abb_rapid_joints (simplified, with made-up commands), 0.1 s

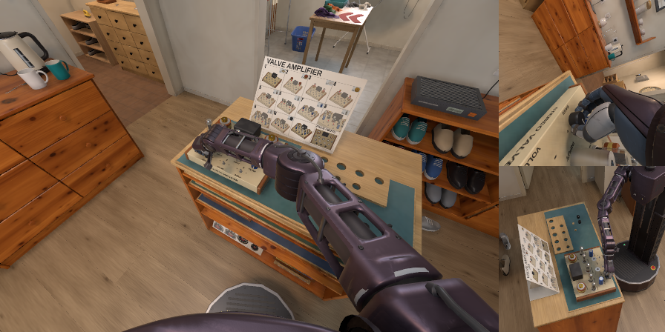R joints 70 -11 -92 45 59 -36 -8, 592 205 77, 35 -10 -93, 35 94 3, 17, tips 11 25 104, 20 54 105, 5 53 105, -9 36 47, -18 35 43. Torso joints 757. Base. Head 5 52. Camera 127 6 611, 61 5 -79, 8 -100 0
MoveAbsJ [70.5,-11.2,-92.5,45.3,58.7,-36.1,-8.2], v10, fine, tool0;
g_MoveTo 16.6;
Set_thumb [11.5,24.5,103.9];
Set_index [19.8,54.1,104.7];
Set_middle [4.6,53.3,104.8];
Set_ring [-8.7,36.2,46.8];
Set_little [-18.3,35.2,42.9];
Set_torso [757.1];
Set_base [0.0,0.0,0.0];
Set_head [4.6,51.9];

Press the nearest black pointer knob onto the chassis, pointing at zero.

MoveAbsJ [69.4,-12.4,-92.4,42.2,59.2,-35.0,-9.6], v150, fine, tool0;
g_MoveTo 0.9;
Set_thumb [15.3,53.0,91.0];
Set_index [17.8,39.1,99.7];
Set_middle [4.6,36.3,96.8];
Set_ring [-9.1,36.3,47.6];
Set_little [-18.1,35.2,42.9];
Set_base [0.0,-0.1,0.0];
